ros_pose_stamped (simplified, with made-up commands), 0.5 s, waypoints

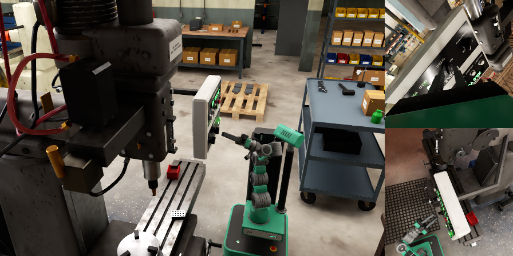R 267 -245 403, 22 -88 42, 79 42 46, 27. Camera 1827 -1 1321, -84 -24 -49, -26 96 -2
pose: {position: {x: 0.2669, y: -0.2452, z: 0.4031}, orientation: {x: 0.430, y: 0.322, z: -0.327, w: 0.778}}
gripper: {position: 0.0274}

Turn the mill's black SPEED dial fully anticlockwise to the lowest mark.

pose: {position: {x: 0.2668, y: -0.2624, z: 0.4152}, orientation: {x: 0.458, y: 0.311, z: -0.351, w: 0.756}}
